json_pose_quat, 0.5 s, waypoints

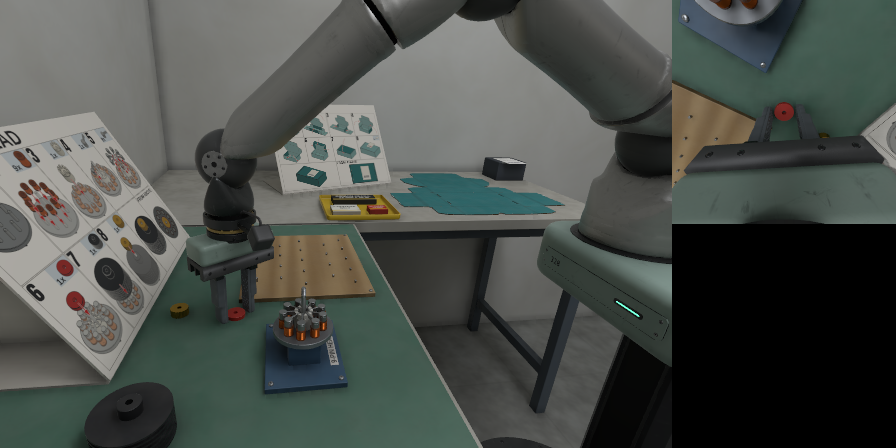R 659 -16 813, 0 1 -100, 80 60 0, 33. Base. Camera 588 476 1133, -14 -93 -35, -99 14 4
{"arm": {"position": [0.659, -0.016, 0.813], "rotation": [0.001, -0.448, -0.894, -0.003], "gripper": 0.033}, "base": [0.000, 0.000, 0.000]}

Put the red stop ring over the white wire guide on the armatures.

{"arm": {"position": [0.656, -0.013, 0.831], "gripper": 0.022}}
